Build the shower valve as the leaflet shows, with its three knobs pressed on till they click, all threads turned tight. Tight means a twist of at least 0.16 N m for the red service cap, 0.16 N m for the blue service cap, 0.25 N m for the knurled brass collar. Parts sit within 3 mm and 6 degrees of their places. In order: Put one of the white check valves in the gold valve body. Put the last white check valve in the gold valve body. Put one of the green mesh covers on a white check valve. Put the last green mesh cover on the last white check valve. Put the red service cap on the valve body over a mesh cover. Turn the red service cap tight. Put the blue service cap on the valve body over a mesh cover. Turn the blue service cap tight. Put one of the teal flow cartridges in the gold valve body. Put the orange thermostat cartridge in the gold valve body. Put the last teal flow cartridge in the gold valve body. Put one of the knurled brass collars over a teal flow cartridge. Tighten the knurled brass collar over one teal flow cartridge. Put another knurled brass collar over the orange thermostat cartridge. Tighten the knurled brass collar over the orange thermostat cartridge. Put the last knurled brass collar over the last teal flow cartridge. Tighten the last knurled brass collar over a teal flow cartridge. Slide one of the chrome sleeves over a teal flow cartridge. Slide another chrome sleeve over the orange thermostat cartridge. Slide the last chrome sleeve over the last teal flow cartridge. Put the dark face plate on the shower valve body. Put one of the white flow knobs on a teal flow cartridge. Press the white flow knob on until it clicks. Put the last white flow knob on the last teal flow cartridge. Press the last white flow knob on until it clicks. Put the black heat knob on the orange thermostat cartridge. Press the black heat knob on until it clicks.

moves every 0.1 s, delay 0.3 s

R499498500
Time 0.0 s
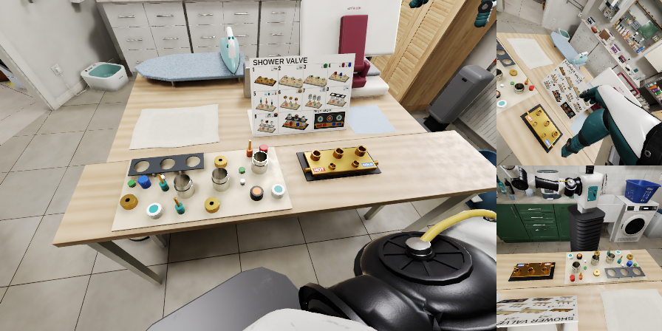C551 R591530364500600500451500587096t515488623i521606624m504606625r487607622l472604602e612536287

hold
Ri501500500r500489501l500498501
Ri502500500m501500500r500458494l502476507
Rm502500500r502436467l506446496
Rm502500500r503449447l507439468
Ri501500500r502476456l504462454
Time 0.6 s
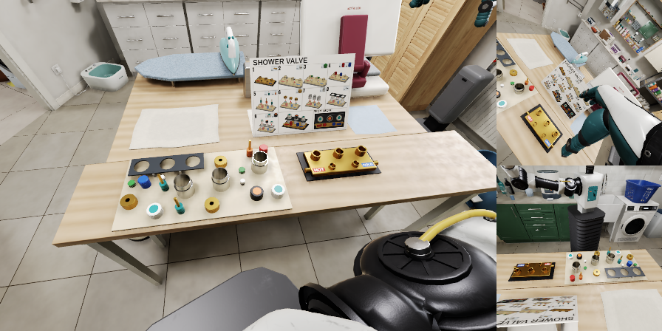C551 R591530365500600500451500587096t515488623i522605624m504606625r487591622l472598605e612536287

Rl502488463
R498499499l500500483
Rr500501495l501500494
Rr500500498 B498498503
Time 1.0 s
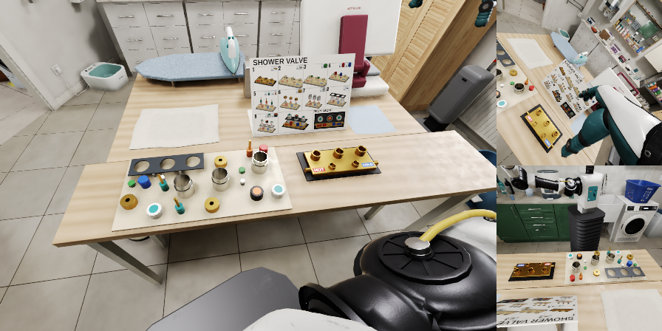C551 R591530365500600500451500587096t515488623i524605624m506606625r490540571l478539565e612536287

Rr500500498 B494494510
Rr500500498 B487488520
Rr500500498 B481482529
B476477536
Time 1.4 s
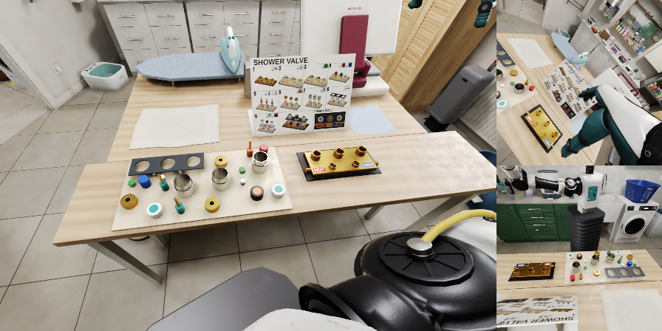C551 R591530364500600500451500587096t515488623i524605624m506606625r490540568l479539560e613537288

B473473541
B472472543
B473473543
B475475539
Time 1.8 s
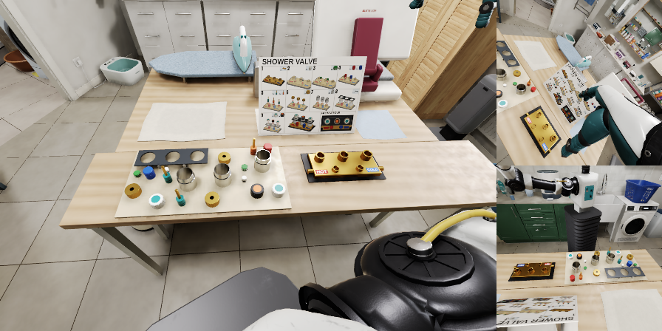C551 R591530365500600500451500587096t515488623i524605624m506606625r490540566l479539559e612537288

B479479533
B484484525
B490490516
hold
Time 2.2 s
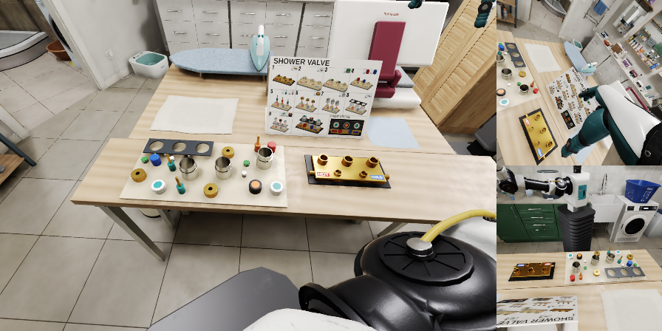C551 R590530364500600500451500587096t515488623i524605624m506606625r490540566l479539559e611537288

hold
hold
hold
hold
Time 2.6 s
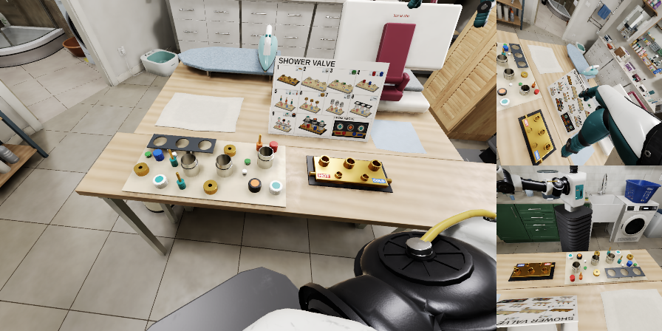C551 R590530364500600500451500587096t515488623i524605624m506606625r490540566l479539559e611537288

hold
hold
hold
hold
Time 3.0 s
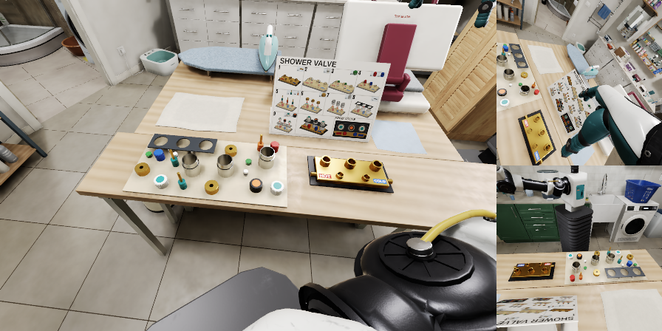C551 R591530364500600500451500587096t515488623i524605624m506606625r490540566l479539559e612537288

hold
R498500501
R497503504
R494508507499499499500
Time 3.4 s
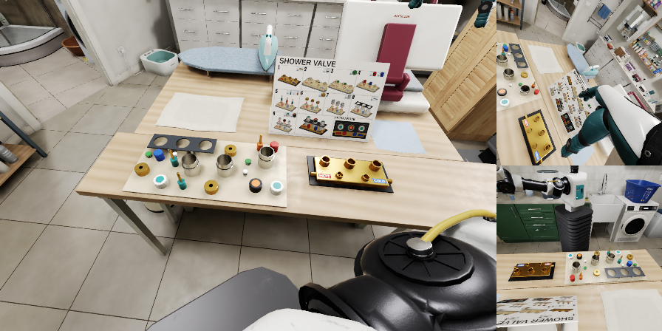C551 R591530364500600500451500587096t515488623i524605624m506606625r490540566l479539559e612537288

R491512510499499498500
R488517513498499497500
R485521517499499497500
R483526519498499497500
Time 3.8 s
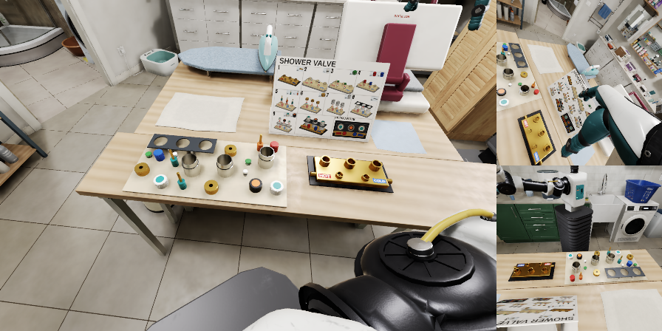C551 R589533367501600499451501587096t515488623i524605624m506606625r490540566l479539559e611539291

R479529520499498497500e488525524
R477533521499498496500e487526524
R472537522499497496500e483532526
R469539521499497496500e481533525
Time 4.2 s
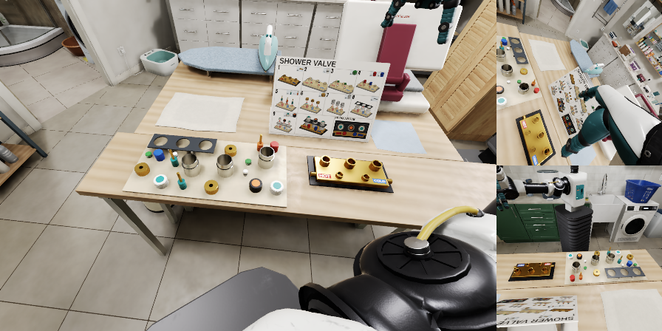C551 R584543373505600497449505586096t515488623i524605624m506606625r490540566l479539559e608546297

R465541520499497496500e478536524
R463543518500498496500e476538522
R460544516500498497500e473541520
R458544513500498498500
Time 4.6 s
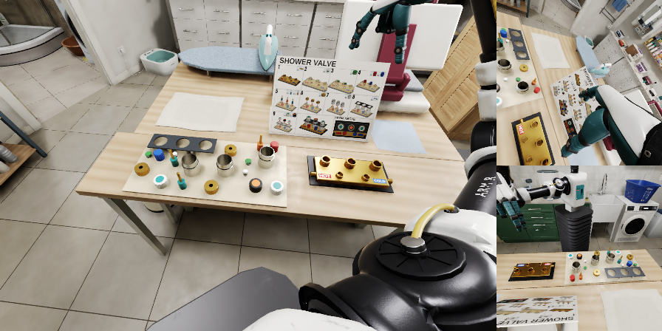C551 R573558382510599496446509584096t515488623i524605624m506606625r490540566l479539559e601559307

R456543509501498498500
R453543506501498498500
R453541502502498499500
R452538498
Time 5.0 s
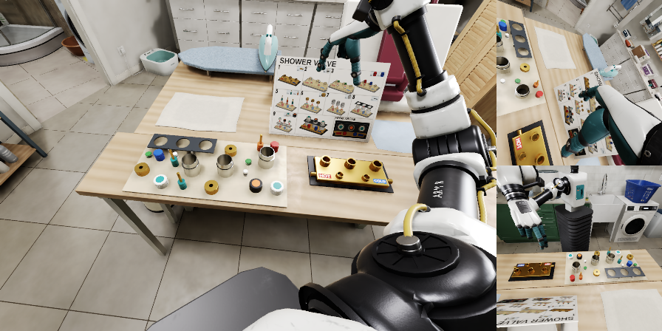C551 R557576387514599496445511583096t515488623i524605624m506606625r490540566l479539559e589576314

R453536494502500501500
R453534491502500502500
R455531489502501503500
R457528486502501503500
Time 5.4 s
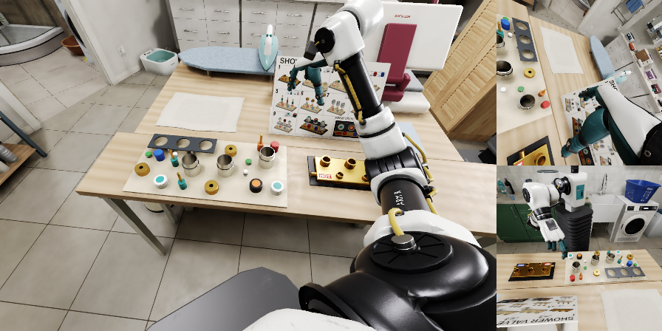C551 R539592387514599498443510582096t515488623i524605624m506606625r490540566l479539559e574593316

R459524484501502503500
R463521483501502503500
R466517483501503504500
R469516482501503504500
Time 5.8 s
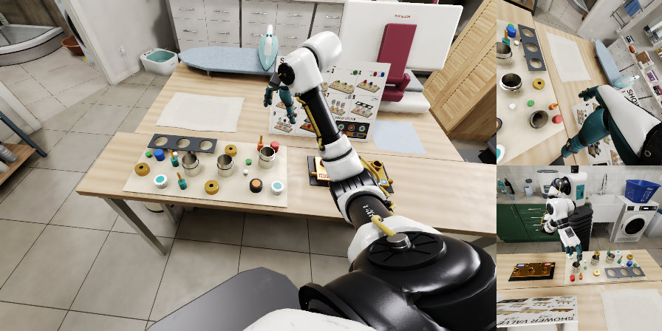C551 R522604383510599500444506583096t515488623i524605624m506606625r490540566l479539559e559607312

R473512482500503504500
R477510483500503503500
R479508484500503503500
R482506486500503502500
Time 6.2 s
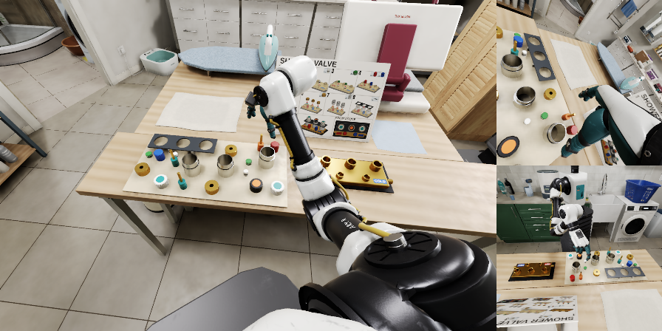C551 R511611377505600501448502585096t515488623i524605624m506606625r490540566l479539559e547617305

R486505488500503502500
R490503490500502502500
R493501492
R495500495500501501500
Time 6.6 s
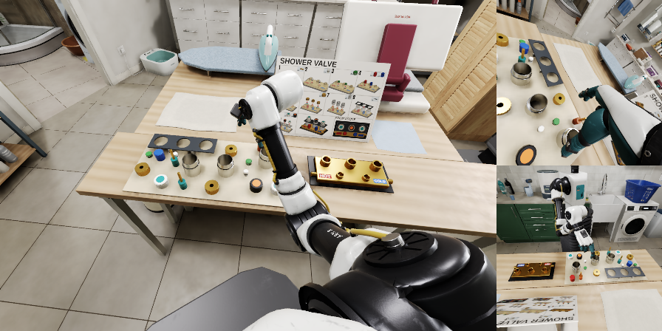C551 R504614372502600500451500587096t515488623i524605624m506606625r490540566l479539559e537621300

R497499497
hold
hold
hold
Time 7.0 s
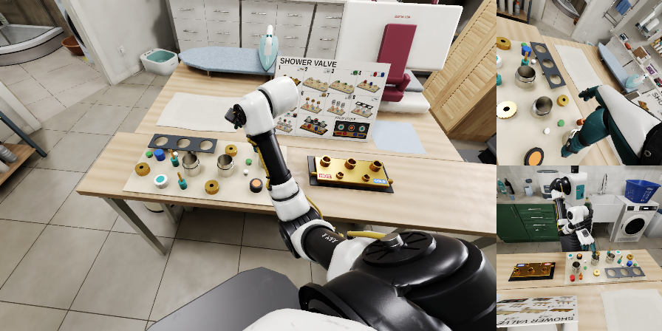C551 R501615370500600500452500588096t515488623i524605624m506606625r490540566l479539559e535623297

hold
R499497497
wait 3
R500505496t500506501i500491501m500493500
R500515492t500512501i500485501m500488500
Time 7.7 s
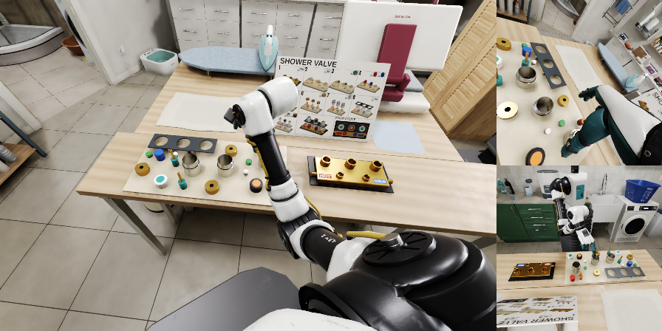C551 R501615369500600500452500588096t515488623i524605624m506606625r490540566l479539559e534623297

R500532488500499500500t500513501i500486501m500488500
R499543486t500513500i500489500m500488500
R499552487t500512500i500489500m500488500
R499551490500499500500t500513500i500490500m500488500
R500541494t500513500i500489500m500488500
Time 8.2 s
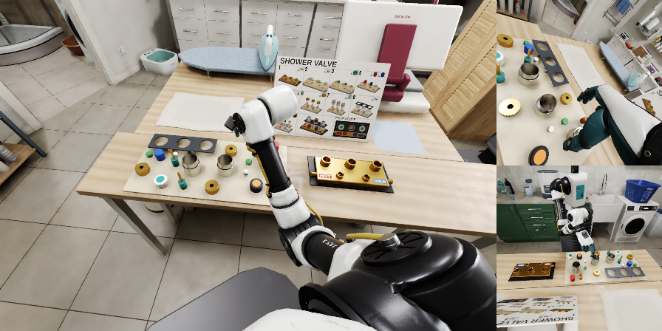C551 R502623367500600500452500588077t515500624i524590626m506594625r490540566l479539559e537627289

R500528497t500511500i500488500m500488500
R499513499t500510500i500493500m500488500
R499504499t500508500i500494500m500495500
Rt500502500m500495500
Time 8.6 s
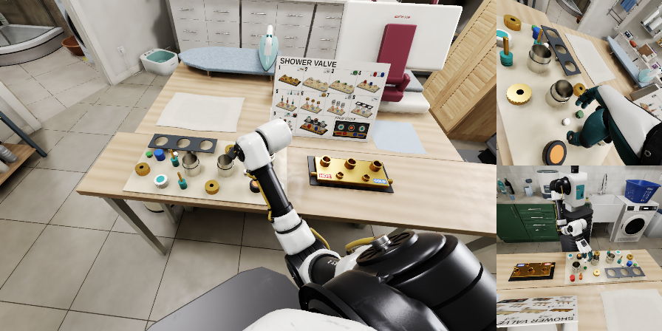C551 R501641364500600500451500587048t515515624i524577626m506579625r490540566l479539559e540631279

Ri500498500m500499500
Rt501508498i500494498m500494498r500501499l500500499
R500502500t500505499i500497499m500498499r500501500l500501500
R500508500t501513497i499494498m500494498r500501498l500501498
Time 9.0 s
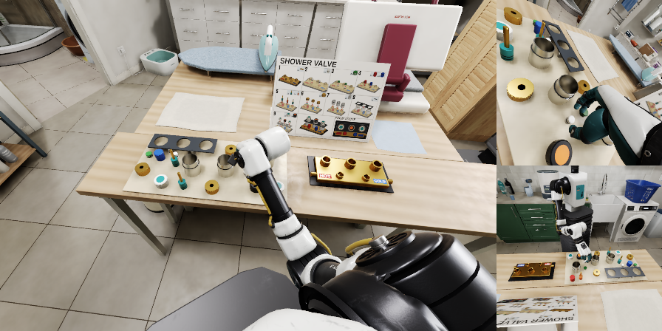C551 R501644364500600500451500587032t515523624i524570626m506570625r490540566l479539559e540632278

R500514499t499497501i500503501m500502501r500500501l500500501
R500515499
R499511498r500500501
R499505499
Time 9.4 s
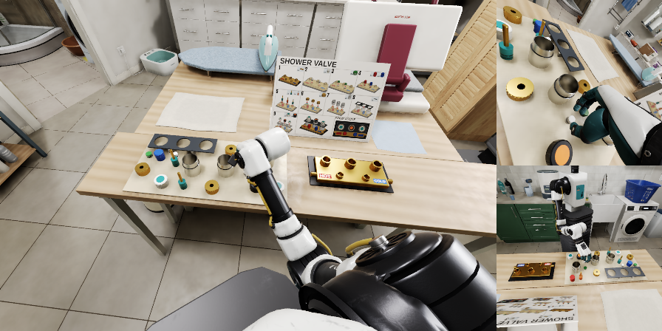C551 R502646364500600500451500587019t516532623i523564624m506565624r490541565l479540558e541632277

R499500499
hold
Rt500511500i500489500m500489500
Rt501505499i500498499m500498499
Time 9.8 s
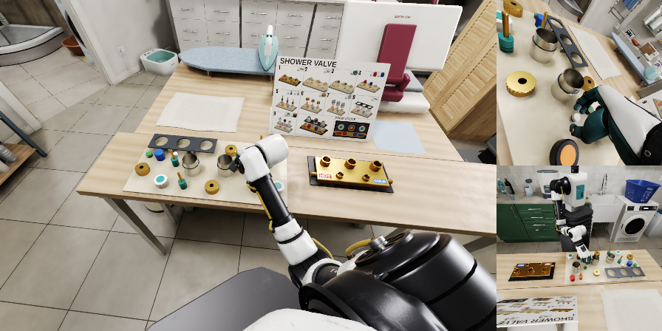C551 R501650364500600500451500587029t515525624i524569625m506569625r490540566l478539560e541632275

Rt500504500i500496500m500497500
Rt500504500i500495500m500495500
Rt500502501i500496501m500496501
Rt500504500i500495500m500495500
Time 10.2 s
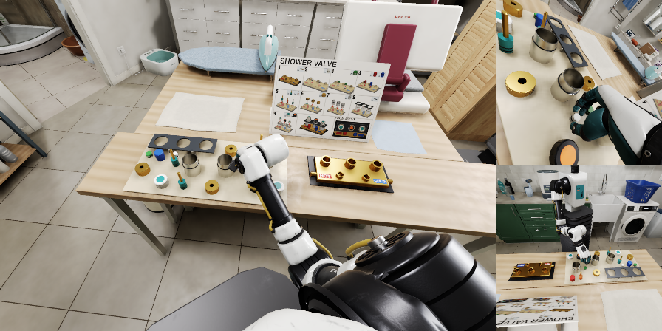C551 R502650364500600500451500587017t515531624i524563625m506563625r490540566l478539560e541632275

Rt501503499i499498499m500499499
Rt501510497i499495498m500496498r500500498l501500498
Rt502516494i499492497m500494497r500500497
Rt502516494m500493497l501500497
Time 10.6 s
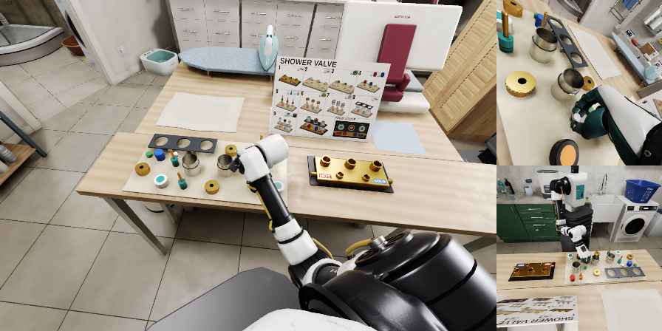C551 R502650364500600500451500587012t515533625i524560626m506560626r490540566l478539560e541632275

Rt501516495i498491497m500492497r500500497l501500497
Ri498490497r500500497
Rt501514495r500500497l500500498
Rt501515495r500500497l500500498
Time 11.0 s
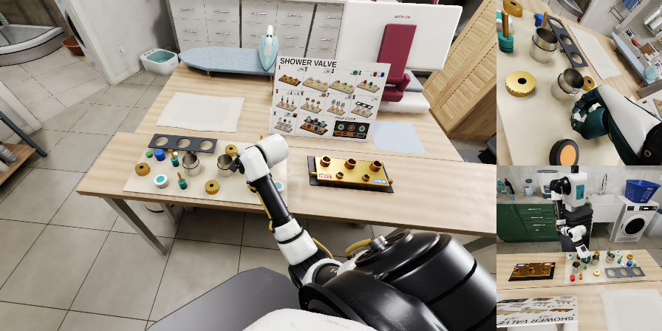C551 R502650364500600500451500587009t515536624i524559625m506559625r490540564l479539557e541632275

hold
R499497499r500501497l500501498
R499491499
R500482499
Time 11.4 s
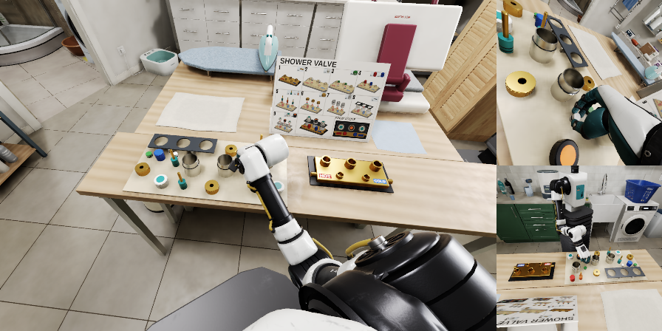C551 R502650364500600500451500587009t515535624i525559626m507559625r490540560l479539554e541632275

R501468500r500501498l500501498
R503456502500499499500
R510451509500496499500
R519453518500492500500r499501499l500501500
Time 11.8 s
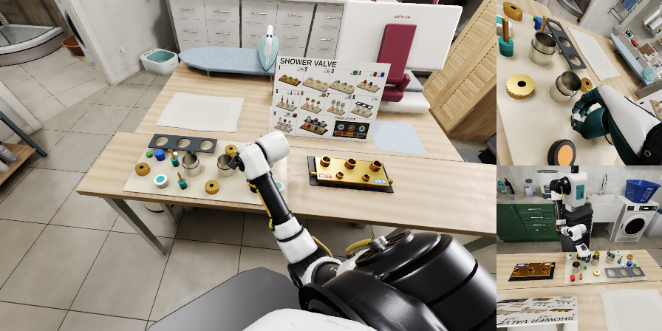C551 R502644364500600500451500587009t515535624i525558626m507559625r490541557l479540552e541632278

R529465526500489500500
R532478529499488500500
R528489524499490500500
R518495516500493501500
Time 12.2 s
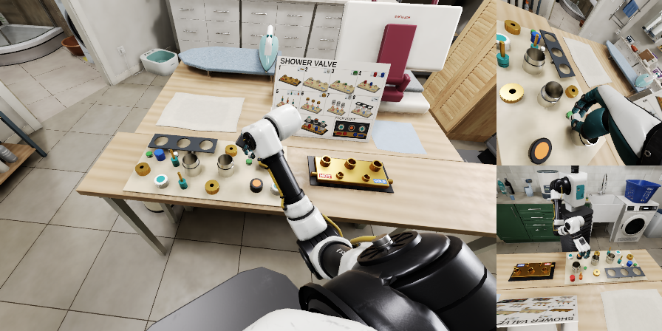C551 R508628370500600500444500583009t515535624i525558626m507559625r490542556l478542551e553624293

R508498507501496501500
hold
hold
R500498499
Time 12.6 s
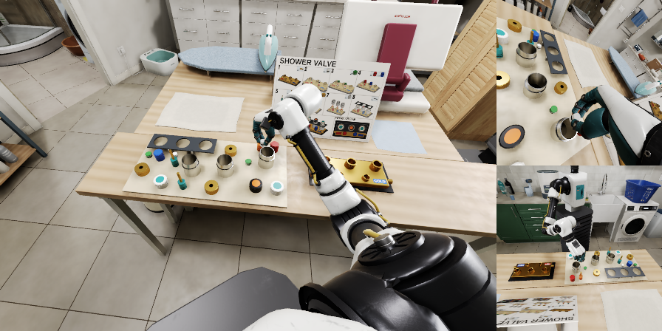C551 R516625377500600500435500576009t515535624i525558626m507559625r490542556l478542551e566615299

hold
B500500496
B500500486
B500500471
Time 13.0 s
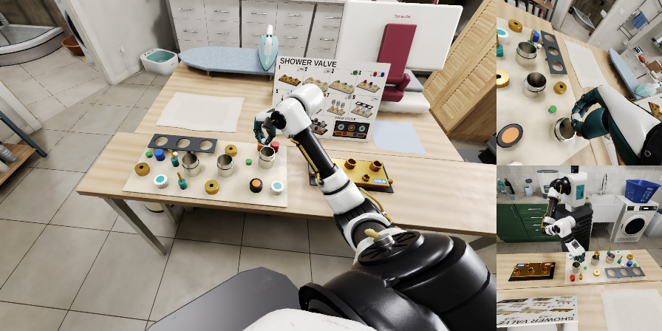C551 R516625378500600500435500576009t515535624i525558626m507559625r490542556l478542551e567615299

B500500455
B500500442
B500500432
B500500426
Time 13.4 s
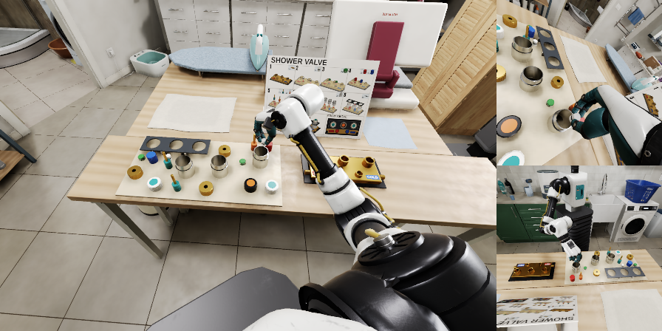C551 R516625378500600500435500576009t515535624i525558626m507559625r490542556l478542551e568615299

B500500424
B500500425
B500500430
B500500437
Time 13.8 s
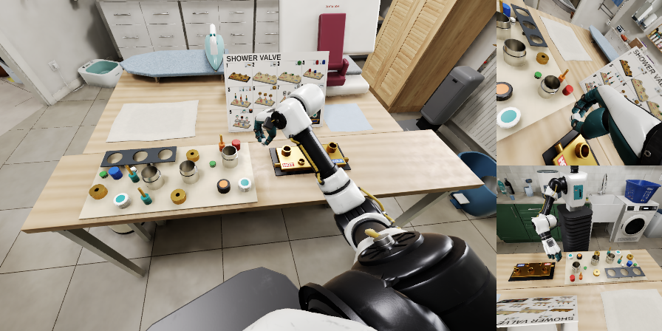C551 R516625378500600500435500576009t515535624i525558626m507559625r490542556l478542551e567615299

B500500449
B500500463
B500500479
hold
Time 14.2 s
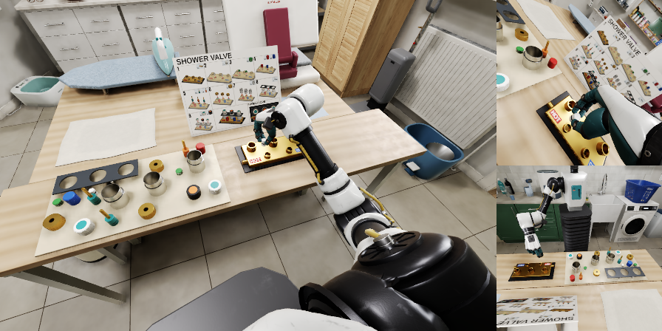C551 R516625378500600500435500576009t515535624i525558626m507559625r490542556l478542551e567615299

hold
hold
hold
hold
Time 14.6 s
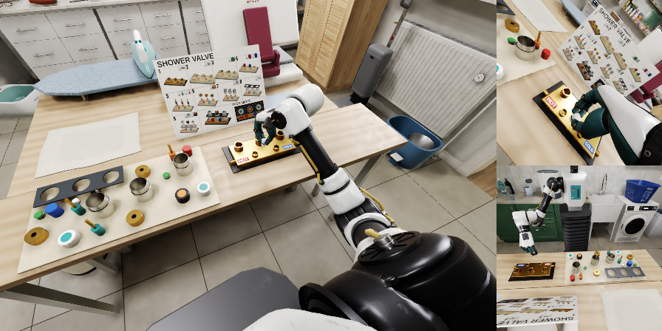C551 R516625378500600500435500576009t515535624i525558626m507559625r490542556l478542551e567615299

R504501503500498500500
R509505509500496500500
R517511517500493500500
R523516524500491500500
R526520527501489500500
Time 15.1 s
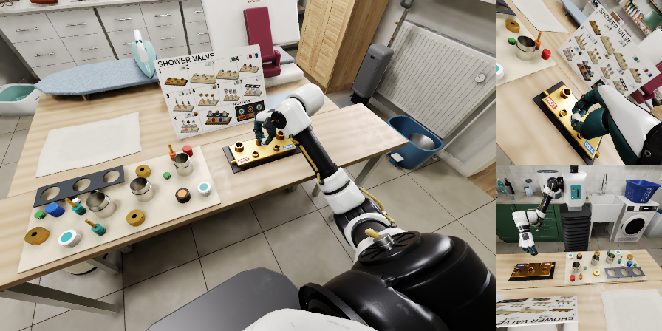C551 R517626379500600500434500575009t515535624i525558626m507559625r490542556l478542551e569614300

R525522526501490500500
R518520518501492500500
R510515510t502515495r500501500
R503508503
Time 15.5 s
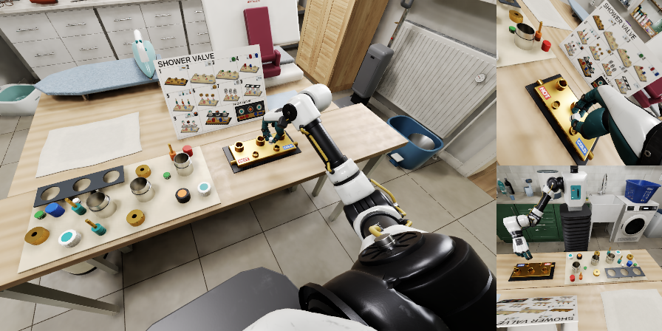C551 R526633388500600500425500566009t515535624i525558626m507559625r490542556l478542551e573609303

R500502499
hold
hold
hold
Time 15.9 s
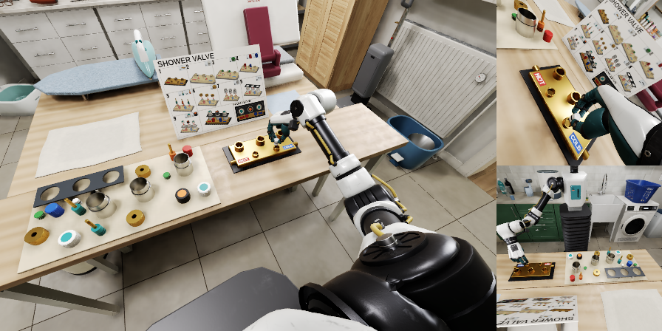C551 R530639392500600500422500562009t515535624i525558626m507559625r490543556l478542551e572609304

R502502498
R503507498
R503509498
R501509498
